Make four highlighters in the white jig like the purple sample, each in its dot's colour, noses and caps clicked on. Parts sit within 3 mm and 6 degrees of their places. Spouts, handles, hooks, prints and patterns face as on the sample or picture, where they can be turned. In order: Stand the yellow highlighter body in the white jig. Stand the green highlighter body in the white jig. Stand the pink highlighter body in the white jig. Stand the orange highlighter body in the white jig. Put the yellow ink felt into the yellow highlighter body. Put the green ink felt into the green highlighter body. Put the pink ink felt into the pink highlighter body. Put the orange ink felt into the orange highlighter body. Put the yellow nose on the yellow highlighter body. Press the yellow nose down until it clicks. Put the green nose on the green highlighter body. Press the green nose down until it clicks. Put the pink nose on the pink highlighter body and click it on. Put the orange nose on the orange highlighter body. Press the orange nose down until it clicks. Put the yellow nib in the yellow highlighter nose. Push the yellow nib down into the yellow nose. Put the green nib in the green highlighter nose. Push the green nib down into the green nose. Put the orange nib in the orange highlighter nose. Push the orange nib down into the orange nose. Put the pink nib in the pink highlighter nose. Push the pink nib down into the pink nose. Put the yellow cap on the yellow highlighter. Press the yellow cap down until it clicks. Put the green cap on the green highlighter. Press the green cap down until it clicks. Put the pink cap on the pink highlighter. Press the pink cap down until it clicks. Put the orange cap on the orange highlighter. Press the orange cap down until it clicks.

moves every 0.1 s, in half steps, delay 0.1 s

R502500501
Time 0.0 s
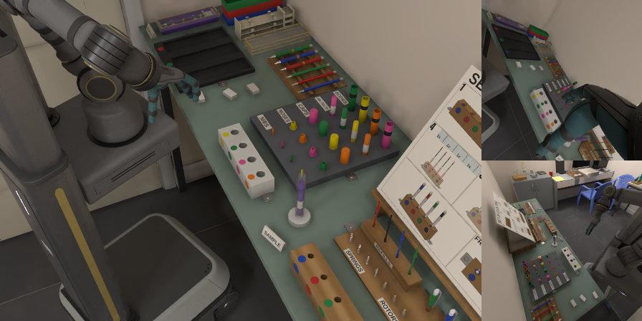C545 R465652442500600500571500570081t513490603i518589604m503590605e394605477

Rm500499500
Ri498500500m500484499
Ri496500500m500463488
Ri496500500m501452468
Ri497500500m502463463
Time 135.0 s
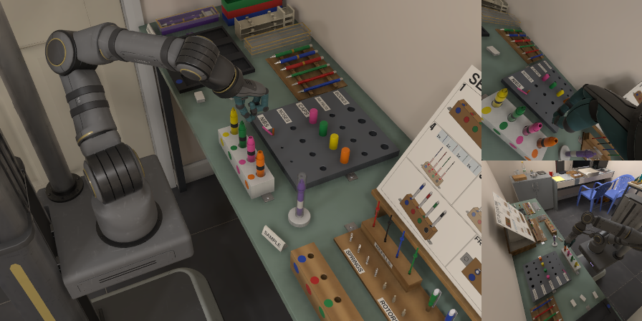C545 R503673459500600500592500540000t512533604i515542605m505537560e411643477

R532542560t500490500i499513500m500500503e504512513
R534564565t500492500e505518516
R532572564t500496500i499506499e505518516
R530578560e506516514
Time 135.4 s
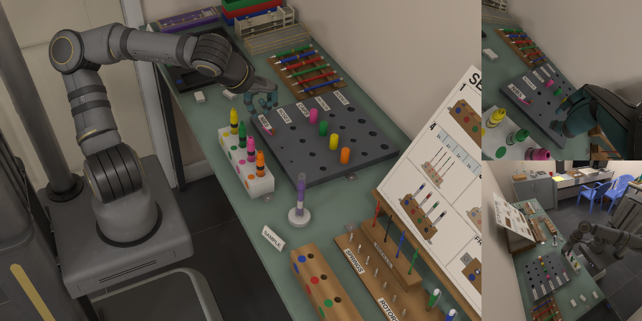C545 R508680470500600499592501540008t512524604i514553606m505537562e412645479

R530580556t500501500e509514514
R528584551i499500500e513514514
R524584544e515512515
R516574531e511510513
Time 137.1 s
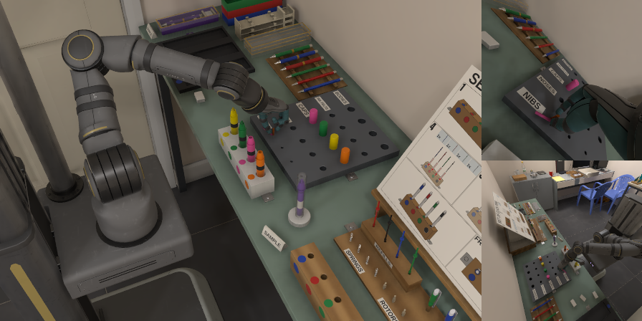C545 R515705483500600500592500539001t513530605i513551606m505537563e416649484

Rt500505500i500494500
R501494498t500502499i500496499
R501466498t500503498i501496498m500500499
R500436491i501497498m500500498
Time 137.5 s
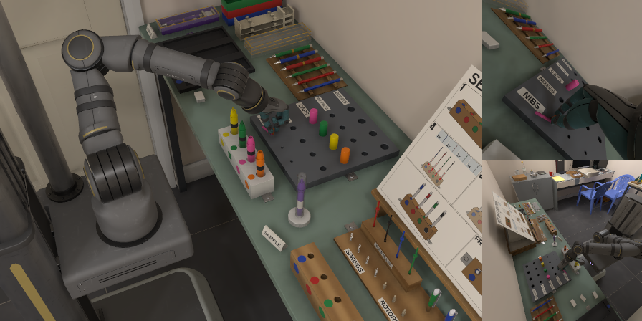C545 R515705483500600500592500539000t513533605i513547606m505537563e416649484

R494416468i500499499m500500497e495486488
R488414440i500499499e497482485
R484420417e499478484
R484426409e506474480
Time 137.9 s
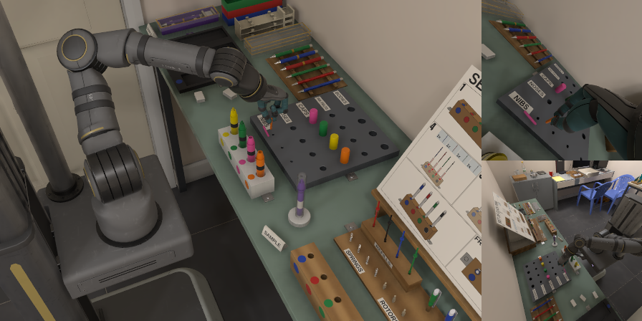C545 R514692479500600500592500539000t512531605i514544606m505537560e415647482

R482432405e510472480
R481436402e515472481
R482440400e518470478
R483446403e521470477
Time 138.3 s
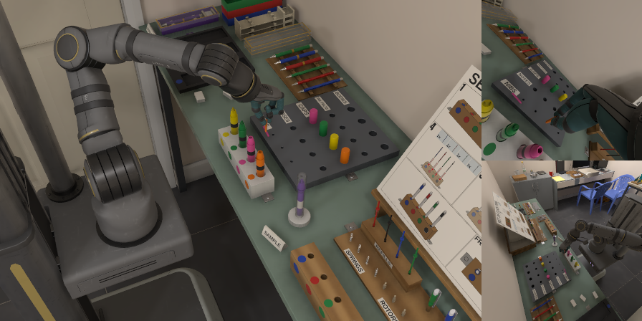C545 R510679462500600501592500539000t512531605i514544606m505537560e416642478

R486468423e518476482
R491490448e513486489
R496502473
Rt502505499i500500499m500500499
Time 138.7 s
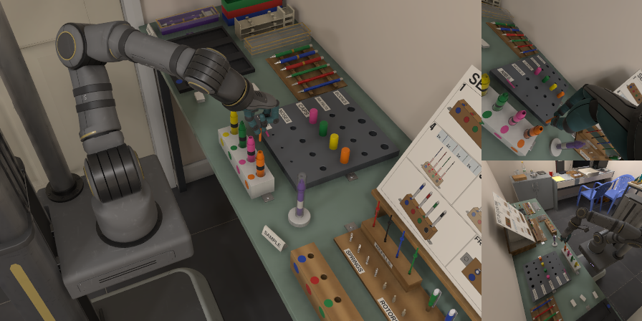C545 R507672447500600501592500539000t512531605i514544606m505537560e419638475

hold
hold
R503518499502500496500
R503534499504500493500
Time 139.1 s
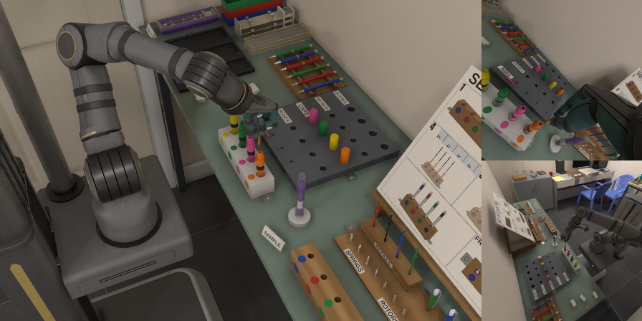C545 R507673446500600500592500539000t513530605i514544606m505537559e419637474

R501536498
R501526498
R503516499
R503510499
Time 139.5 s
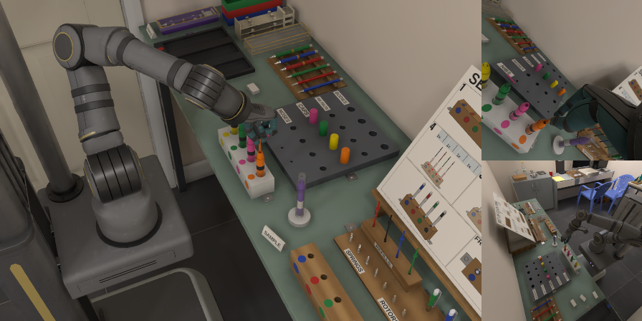C545 R507678446503600502592497539000t514530605i514544606m505537559e418638474

hold
R501504498
hold
hold
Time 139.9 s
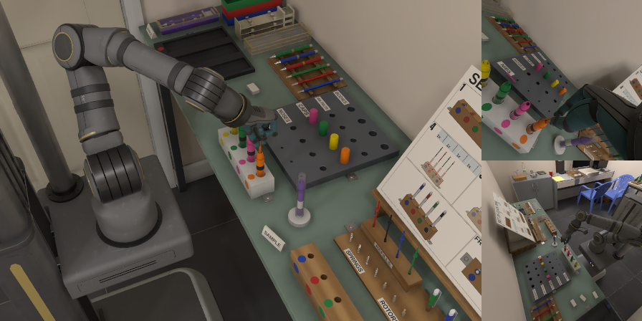C545 R507679446503600502592497539000t514531605i514544606m505537559e417638474

hold
R502502501t500502499
R502504501t500499500
R502502501i500501500
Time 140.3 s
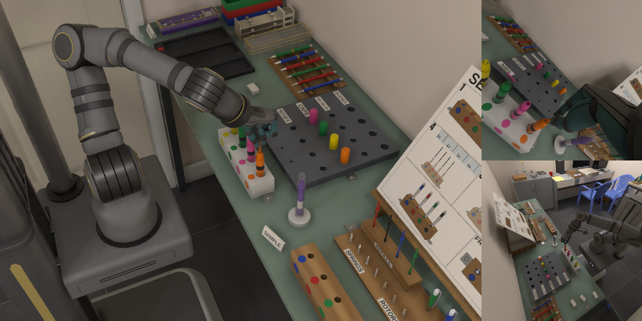C545 R507679446503600502592497539000t514530605i514544606m505537559e417638474

R503496499t500499500i499503501e504502505
R501480498498498504500t500499500i499504501e509500505
R497468496496498507500t500498500i499505501
R486468493t500493500i499511500m500500501
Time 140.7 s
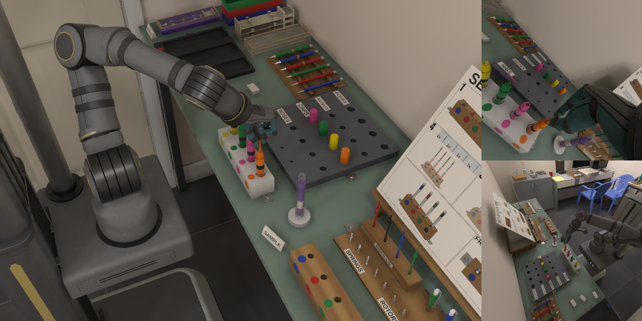C545 R507678446502600501592498540000t513528605i514545606m505537559e418638474

R476478490t500488499i499515499m500500502
R480490492t499492499m500500503
R489496494t500496499i500508499
hold
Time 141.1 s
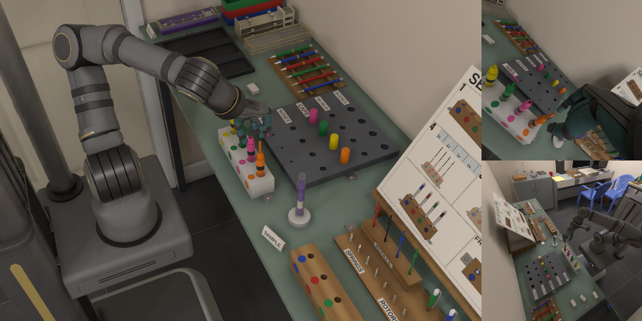C545 R503674444500600500592500540016t513519604i513558605m505537561e417638475

Rm500500501
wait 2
R499506497
R495512497
R495516497
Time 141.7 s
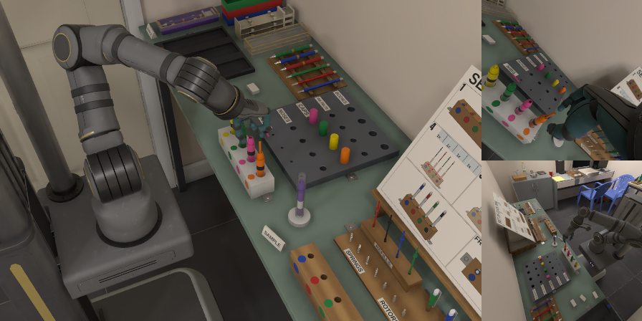C545 R503674444500600500592500540017t513519604i513560605m505537562e417638475

R499516497
R503514499
R504512500
R504516500e503506506
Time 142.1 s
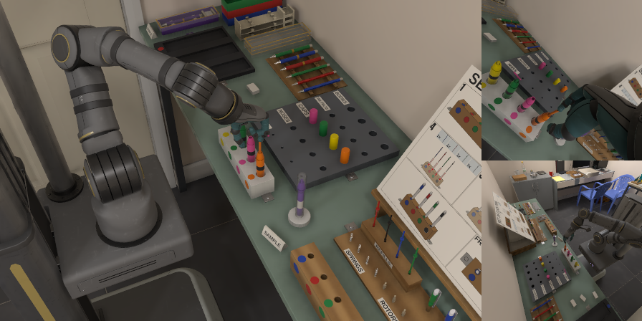C545 R502677444500600500592500540017t513519604i513559605m505537562e416639475

R504522500e503506506
R503528499
R501530498i499501501
R501530498499500502500
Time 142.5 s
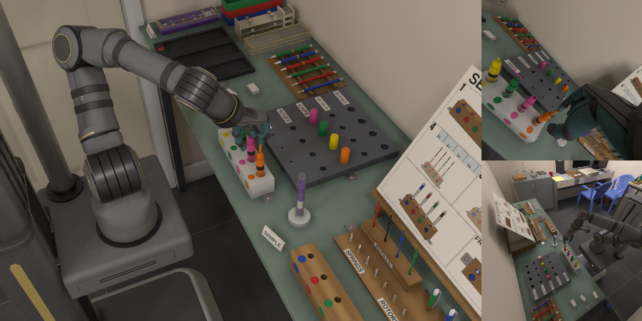C545 R503679444501600500592499540016t513519604i513559605m505537562e416639475

R501528498
R500522500
hold
Ri500502500
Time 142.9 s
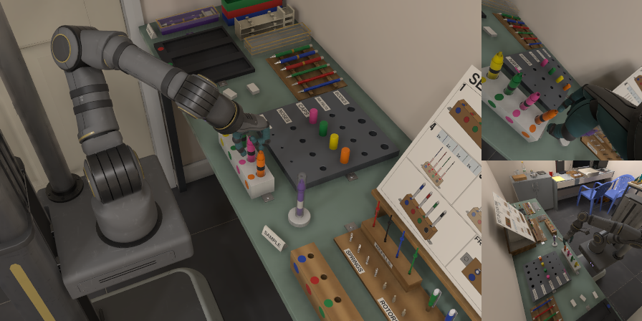C545 R503683444501600500592499540016t513519604i512559605m505537562e416639475

hold
Ri500503501
hold
R503506499
R504498502i500504501
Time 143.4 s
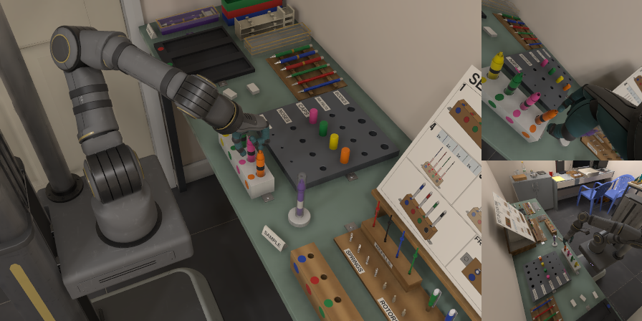C545 R502683444501600500592499540016t513519604i513558605m505537562e416639475

R511482517
R519472537e502506510
R531480566i500499500e502512514
R542502589e500516518
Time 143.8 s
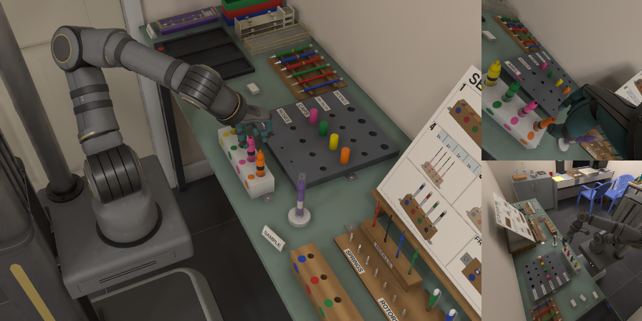C545 R505679448500600500592500540018t513519604i513562606m505537562e416640476

R548524604e501516516
R547536605i500499499e503516515
R544548602e507516517
R542556594e513516518
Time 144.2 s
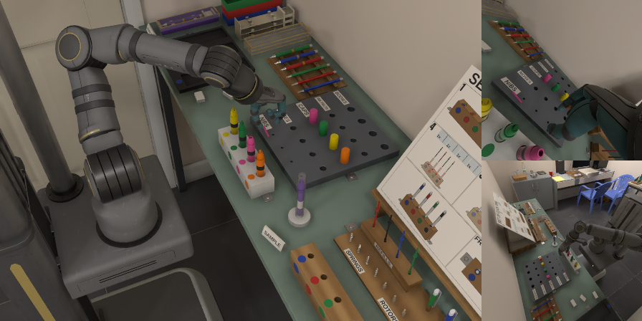C545 R513684467499600499592501540017t513519604i513560605m505537562e416643479

R533564571e514514516
R523566546e511512513
R513546523e505508507
Re501504503
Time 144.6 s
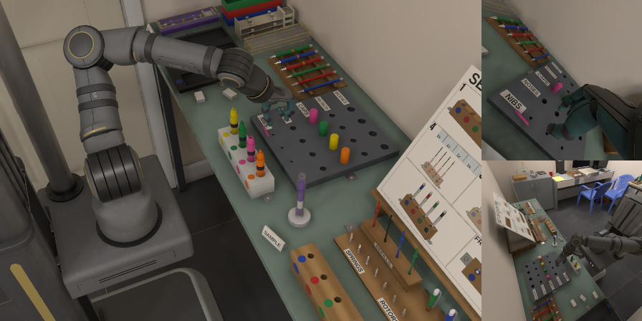C545 R518695479499600500592501540017t513519604i513560605m505537562e419645482

hold
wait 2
Rt500497501i500504501
Rt499488502i499514502
Rt500478501i500523500
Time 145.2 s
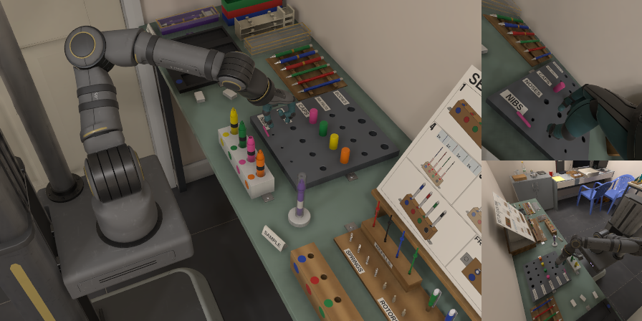C545 R518696479500600500592500540019t513517604i513562606m505537562e419646482

Rt500475499i500524498
Rt501481497
Rt500490498
Rt500496499
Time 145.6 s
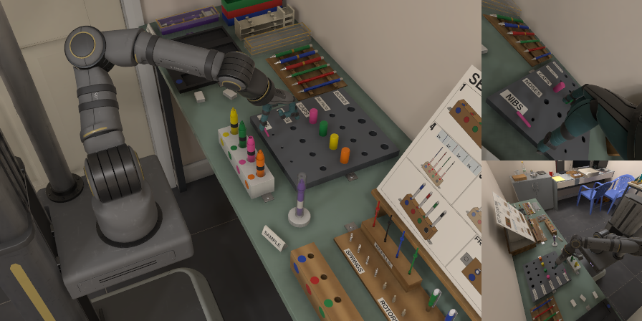C545 R518696479500600500592500540058t513492604i513587604m505537562e419646482

Ri500501500
Rt500506501i500498501
Rt500510499i500492501
Rt500511495i500488495
Rt500512488i500488491
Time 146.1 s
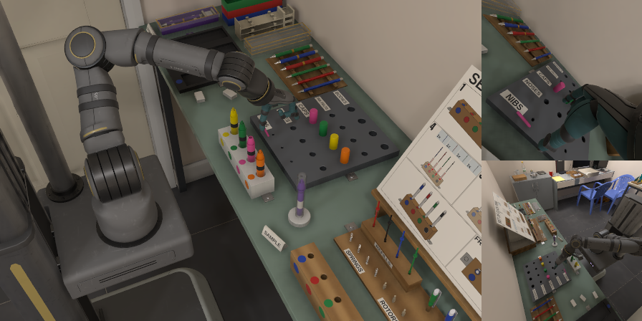C545 R518696479500600500592500540050t513497604i513583605m505537562e419646482

Rt500511487i500489486
Rt500511491i500491491
Rt501511496i501490495
Rt501510499i502490499
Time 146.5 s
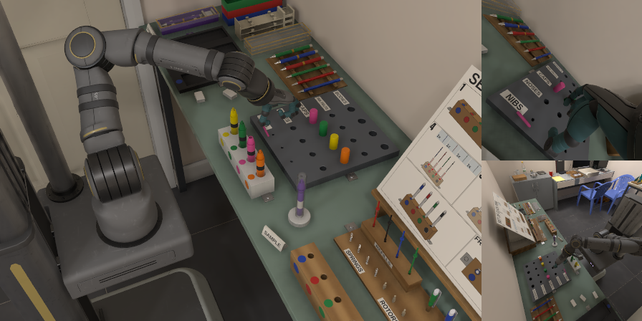C545 R518696479500600500592500540029t513511592i513568592m505537562e419646482

Rt501512499i501489499
Ri501490500
Ri500495500
Ri500496500
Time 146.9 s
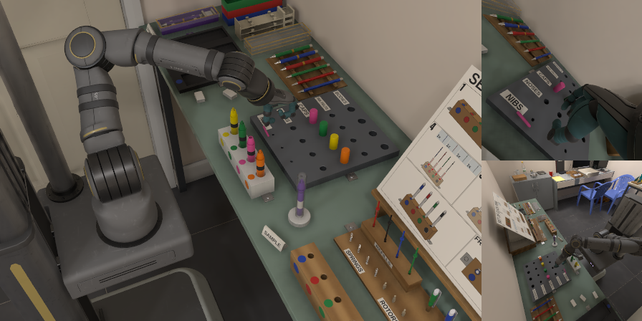C545 R518696479500600500592500540010t514523591i514556592m505537562e419646482

Rt499496500i500498499
Rt499494500i500496499m500500499
Rt501500500i500499500m500500501
Rt501503500m500500501
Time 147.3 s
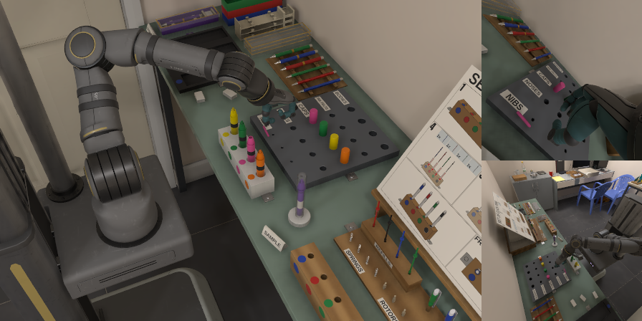C545 R518696479500600500592500540011t514521590i515553591m505537562e419646482

Rm500500501
Rt500501500i500499500
R500498500t500500499m500500498
R499484502496502498500t500501500i500500499m500500499
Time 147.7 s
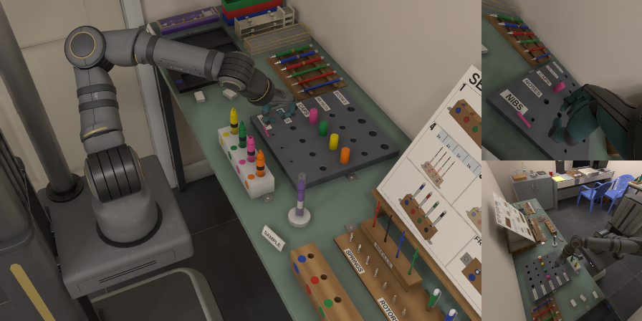C545 R518696479500600500592500540008t515524591i515553592m505536563e419646482

R495474506490504497500i500499499
R485490517481506493500t500501500m500500499
R475518526472508490500i500499500
R474538529466508487500t500501500i500501501m500500501e444568521
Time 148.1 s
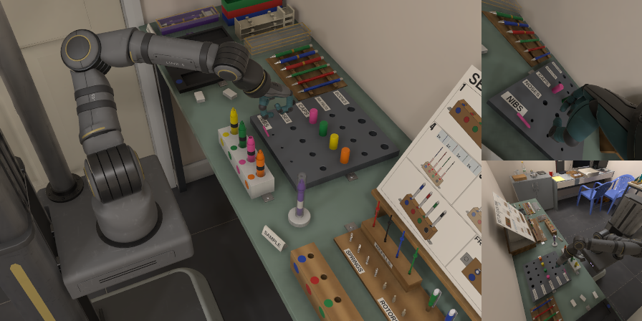C545 R516694481503600492593500537007t515525590i515552591m505536561e416649483

R475544526464510488500e450562514
R479548523464510488500e455556508
R483554520466508487500e461554505
R488554514474506489500e474540502
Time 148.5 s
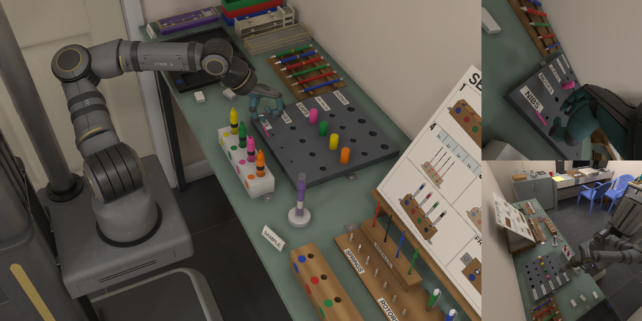C545 R512702485509595469595501531006t515526590i515553592m505536562e407660486

R495550506483504493500e485518499
R499532502e494502499
R500516500e498498499
Re500500500
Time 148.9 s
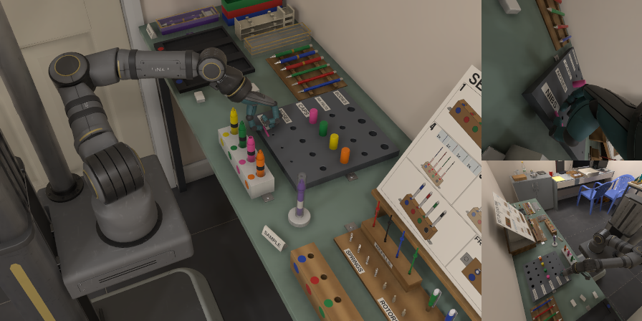C545 R511710487512591460596500529006t515526590i515553592m505536562e403665486

hold
hold
Re501494498
R500502500e500488496
Re500488496
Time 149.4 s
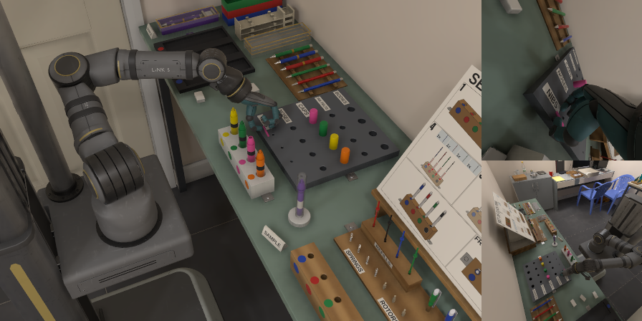C545 R511710487512591460596500529006t515526590i515553592m505536562e403665486

hold
hold
Rt500502500i500497500
Rt500504500i500495500
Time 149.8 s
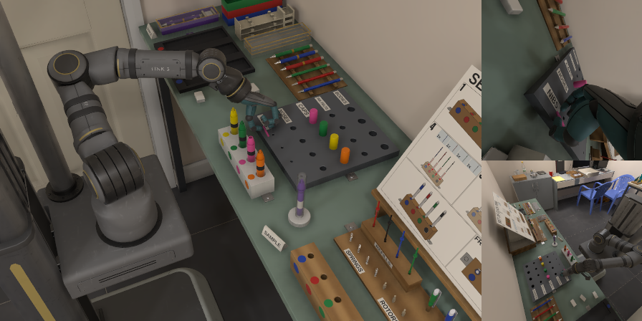C545 R510710487512591460596500529006t515526590i515553592m505536562e403664486

Rt500504500
Ri501495500
Rt500503500i501495500
hold
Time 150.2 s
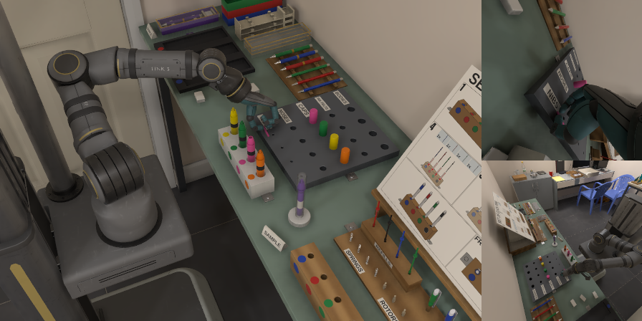C545 R510710487512591460596500529000t515530590i516548591m505536562e403664486

Rt500503500i500496500
Rt500504500i500497500
Rt500499500i500500501
Rt500501499i500498499m500500499
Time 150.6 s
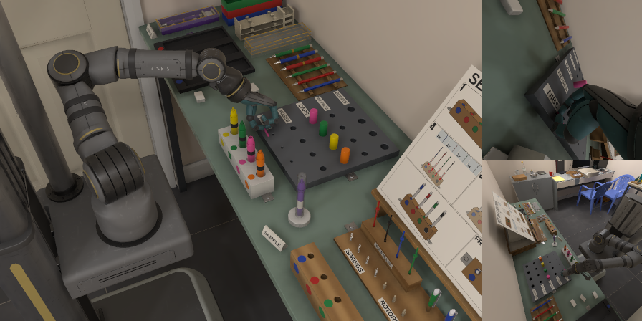C545 R510710487512591460596500529000t514531591i516545592m505536562e403664486

Rt501502498m500500497
Rt501503498i501497498
Rm500500497
R504500497m500500497
